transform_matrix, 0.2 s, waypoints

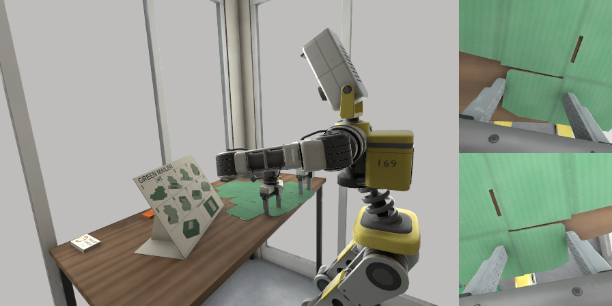R 294 -265 19, 0 4 -100, -14 -99 -4, 81. L 336 26 19, -1 -4 -100, -14 -99 4, 80. Base. Camera -95 848 438, 62 -77 -17, -79 -61 -7
right matrix: 0.990 -0.143 0.004 0.294 -0.143 -0.989 0.044 -0.265 -0.003 -0.044 -0.999 0.019; gripper: 0.081
left matrix: 0.990 -0.141 -0.009 0.336 -0.142 -0.989 -0.044 0.026 -0.003 0.044 -0.999 0.019; gripper: 0.080
base: 0.000 0.000 0.000

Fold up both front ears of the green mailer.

right matrix: 0.990 -0.142 0.006 0.295 -0.142 -0.989 0.052 -0.263 -0.002 -0.052 -0.999 0.025; gripper: 0.080
left matrix: 0.990 -0.142 -0.009 0.336 -0.142 -0.988 -0.052 0.024 -0.001 0.053 -0.999 0.025; gripper: 0.079
